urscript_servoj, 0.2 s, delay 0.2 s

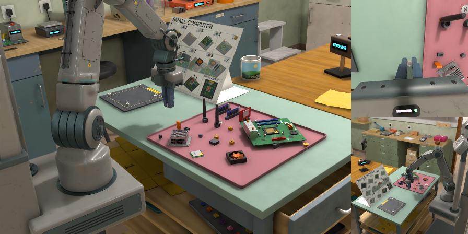R joints -39 17 -18 119 7 45 7, 444 164 71, 0 0 -100, 17 -98 0, 11. Torso joints 414. Base. Camera -265 -983 626, 49 77 -41, 83 -56 -6
servoj([-0.6751, 0.3009, -0.3101, 2.0751, 0.1230, 0.7795, 0.1165])
rq_move(230)
set_torso([0.414])
set_base([0.000, 0.000, 0.0000])

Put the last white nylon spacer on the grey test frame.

servoj([-0.8050, 0.4697, -0.2673, 1.8028, 0.1471, 0.8837, 0.2840])
rq_move(254)
set_base([0.000, 0.000, 0.0001])
